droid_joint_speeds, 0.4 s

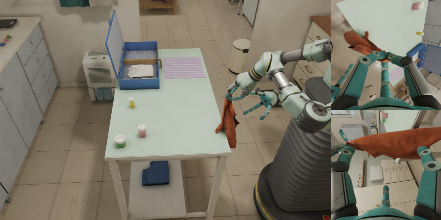R joints 47 43 -93 138 -9 -85 -41, 464 -70 950, 90 41 -18, -34 39 -85, 142, tips 0 -82 146, 71 41 146, -71 41 147. L joints 92 16 -77 94 97 -103 -62, 611 -11 1085, 51 -18 -84, 85 22 47, 2, tips 0 6 148, 8 -5 148, -8 -8 148. Torso joints 376. Base. Camera 944 952 1855, -2 -75 -66, -100 4 -1

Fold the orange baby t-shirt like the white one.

[0.00, 0.00, 0.00, 0.00, 0.00, 0.00, 0.00, 0.00, 0.000, 0.000, 0.000, 0.000, 0.000, 0.000, 0.000, 0.000, 0.000, 0.01, 0.00, 0.00, 0.00, 0.02, -0.01, 0.01, 0.66, 0.000, 0.000, 0.000, 0.000, 0.000, 0.000, 0.000, 0.000, 0.000, 0.000, 0.000, 0.000, 0.000]
